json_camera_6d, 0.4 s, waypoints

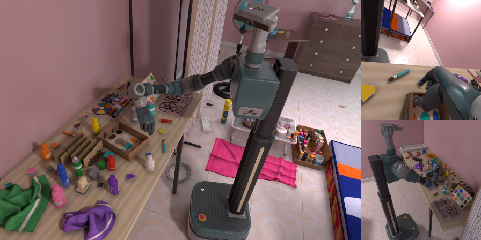R -167 57 1357, -8 78 62, 54 56 -63, 16, tips 15 25 124, 15 69 125, 7 44 74, -10 40 66, -21 39 60. Base. Camera 988, 9 -79 -61
{"arm": {"position": [-0.167, 0.057, 1.357], "rotation": [0.839, -0.282, 0.466, 0.539, 0.557, -0.632], "gripper": 0.016, "thumb": [0.015, 0.025, 0.124], "index": [0.015, 0.069, 0.125], "middle": [0.007, 0.044, 0.074], "ring": [-0.010, 0.040, 0.066], "little": [-0.021, 0.039, 0.060]}, "base": [0.000, 0.000, 0.000]}

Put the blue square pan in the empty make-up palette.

{"arm": {"position": [-0.160, 0.140, 1.327], "rotation": [0.808, -0.307, 0.503, 0.584, 0.539, -0.608], "gripper": 0.016, "thumb": [0.015, 0.025, 0.124], "index": [0.015, 0.069, 0.125], "middle": [0.007, 0.044, 0.075], "ring": [-0.010, 0.040, 0.066], "little": [-0.021, 0.039, 0.059]}, "base": [0.000, 0.000, 0.000]}
